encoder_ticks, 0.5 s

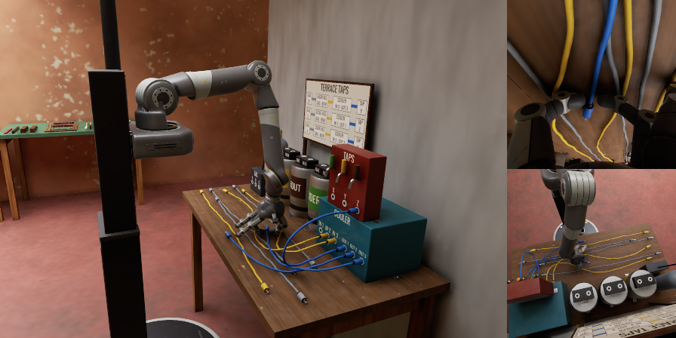R joints -8 75 -18 107 -77 -37 -63, 487 -4 7, 1 25 -97, -95 30 7, 18, tips 0 -22 158, 30 125 157, 0 19 160, -30 124 157. Torso joints 959. Base. Camera -150 -1258 696, 40 87 -28, 91 -41 2
1955,2898,1841,3261,1176,1625,1334,18,0,-22,158,30,125,157,0,19,160,-30,124,157,959,0,0,2048

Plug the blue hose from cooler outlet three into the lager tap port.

1935,2901,1842,3255,1180,1625,1352,18,0,-22,158,30,125,157,0,19,160,-30,125,157,958,0,0,2048
